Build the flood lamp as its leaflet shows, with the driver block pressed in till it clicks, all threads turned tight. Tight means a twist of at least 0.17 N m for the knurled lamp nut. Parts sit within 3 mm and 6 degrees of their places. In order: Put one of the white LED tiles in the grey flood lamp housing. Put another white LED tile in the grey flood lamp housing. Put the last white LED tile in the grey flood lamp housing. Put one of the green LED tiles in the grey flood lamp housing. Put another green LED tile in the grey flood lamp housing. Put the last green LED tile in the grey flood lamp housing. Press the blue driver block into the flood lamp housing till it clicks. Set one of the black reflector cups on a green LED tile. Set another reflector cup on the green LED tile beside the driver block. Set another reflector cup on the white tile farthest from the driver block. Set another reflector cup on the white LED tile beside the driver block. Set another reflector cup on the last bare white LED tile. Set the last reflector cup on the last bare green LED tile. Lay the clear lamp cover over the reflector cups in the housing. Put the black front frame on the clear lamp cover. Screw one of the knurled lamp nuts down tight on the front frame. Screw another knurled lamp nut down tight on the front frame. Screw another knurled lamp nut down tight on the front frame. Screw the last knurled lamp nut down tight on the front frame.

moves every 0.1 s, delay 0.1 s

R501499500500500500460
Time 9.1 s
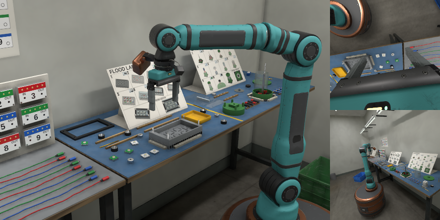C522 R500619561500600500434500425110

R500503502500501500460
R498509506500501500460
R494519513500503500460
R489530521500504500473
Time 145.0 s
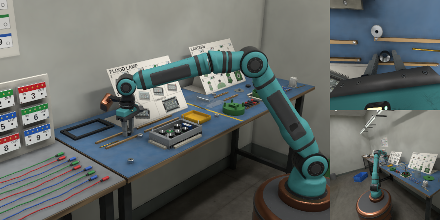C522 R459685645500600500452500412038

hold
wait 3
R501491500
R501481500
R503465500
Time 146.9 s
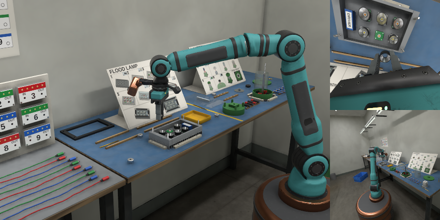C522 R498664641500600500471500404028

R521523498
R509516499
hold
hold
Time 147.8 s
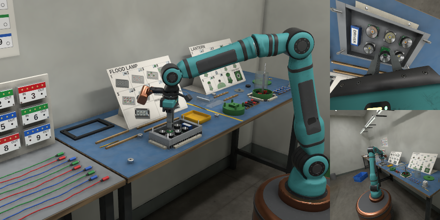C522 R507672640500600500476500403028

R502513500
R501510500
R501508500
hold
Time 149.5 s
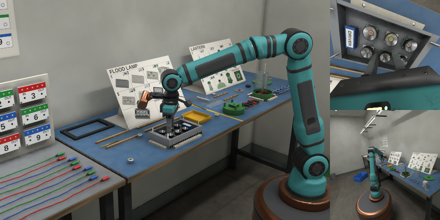C522 R507678640500600501476501403038

R507465507500501500500
R513457516500502500500
R524460531500504500500
R534467544500506500500
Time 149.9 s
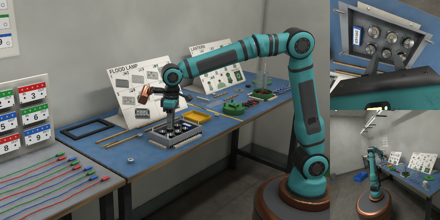C522 R508671641500600501475501403038

R541480554500507500500
R544488558500508500500
R546495560500508500500
R547497560500508500500
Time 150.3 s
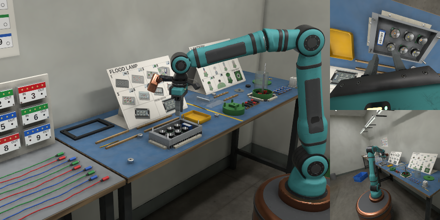C522 R517663654500600500470500405038

R547498561500508500500
R547499561501508500500
R546499561501508500500
R545499562501508500500
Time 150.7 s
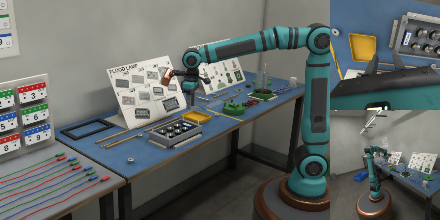C522 R533662674500600499461499408038

R543499563501508500500
R542500564500508499500
R539499566501508499500
R537500567501508499500
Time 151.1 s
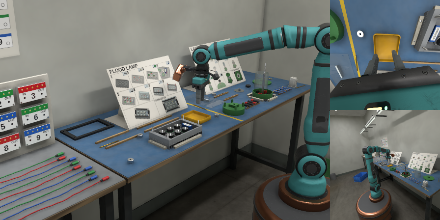C522 R546662693500600500453499412038

R533500569501509500500
R529499571501509500500
R523499573501509500500
R516499574501508500500
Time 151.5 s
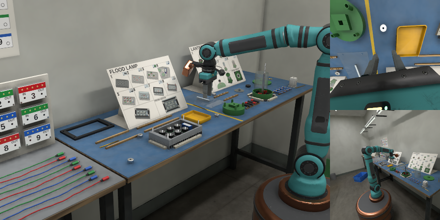C522 R556663714500600499445499416038

R507500575501508500500
R500501575501507500500
R493503576501507500500
R490508574501507499500
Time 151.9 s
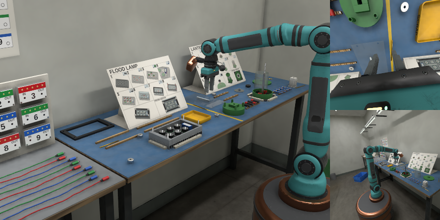C522 R560662736500600499438499422038

R489518566501506499500
R490527555501505500500
R493531537
R496529520500502500500
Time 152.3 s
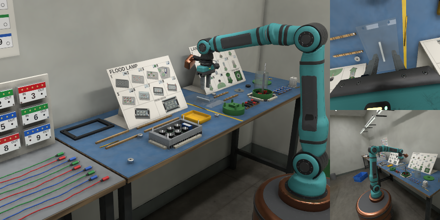C522 R557667757500600499433500426038

R498520508
hold
hold
hold
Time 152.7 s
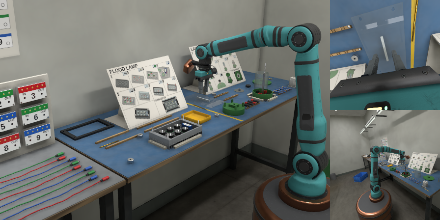C522 R555674762500600499432500427038

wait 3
R501499499
R500499498
hold
R500499499
hold
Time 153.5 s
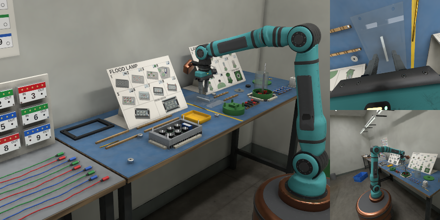C522 R555675762500600499432500427038

hold
R501506500501500500482
R501513500
R501521499
R501525499
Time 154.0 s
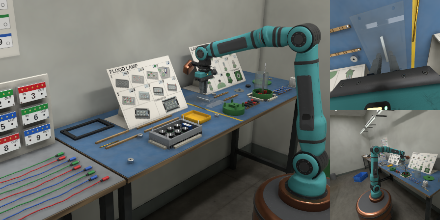C522 R555676762500600500432500427020

R501523499
R501518500500500501500
R501511500
hold
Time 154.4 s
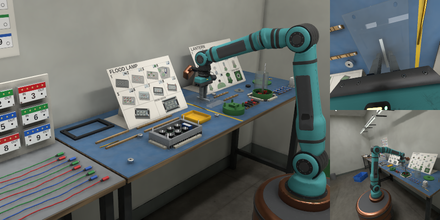C522 R555683762500600500432500427020

hold
hold
hold
R500498499500500500480
hold
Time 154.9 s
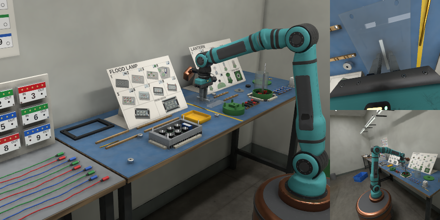C522 R555685762500600500432500427020

hold
R501499500
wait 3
R501490499
R501478499
